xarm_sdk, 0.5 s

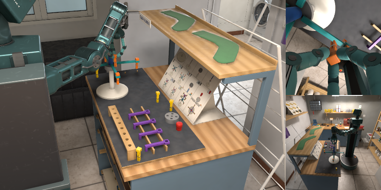R 517 -420 276, 0 0 -100, -99 -12 0, 16, tips 0 -16 152, 12 7 152, -16 9 153. Base. Camera -798 -125 834, 82 -27 -51, -31 -95 1
arm.set_servo_cartesian([517.0, -420.4, 276.0, -179.8, -0.3, -83.2])
arm.set_gripper_position(92)
arm.move_thumb(0.0, -15.8, 152.3)
arm.move_index(12.5, 7.2, 151.7)
arm.move_middle(-16.2, 9.3, 152.5)
base.move(0.0, 0.0, 0.0)

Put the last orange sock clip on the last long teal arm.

arm.set_servo_cartesian([594.9, -311.3, 282.4, -180.2, 0.4, -64.6])
arm.set_gripper_position(6)
arm.move_thumb(0.0, -8.2, 148.8)
arm.move_index(7.5, 5.2, 149.7)
arm.move_middle(-8.2, 1.4, 148.4)
